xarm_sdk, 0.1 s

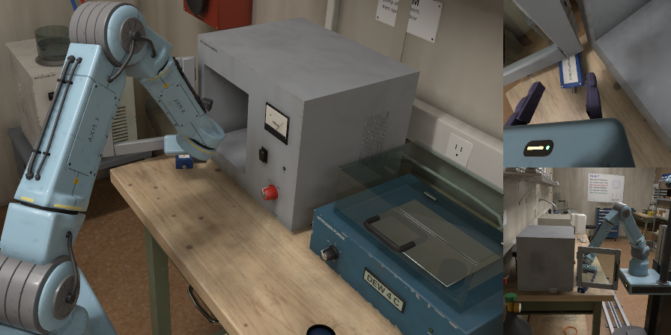R 532 352 960, 35 71 -61, 90 -44 0, 70. Camera -26 -685 1646, 48 70 -53, 84 -55 4
arm.set_servo_cartesian([532.0, 351.6, 960.1, 179.7, -52.6, 64.3])
arm.set_gripper_position(822)

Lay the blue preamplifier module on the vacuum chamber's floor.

arm.set_servo_cartesian([535.7, 367.2, 940.1, 179.8, -52.5, 64.0])
arm.set_gripper_position(740)
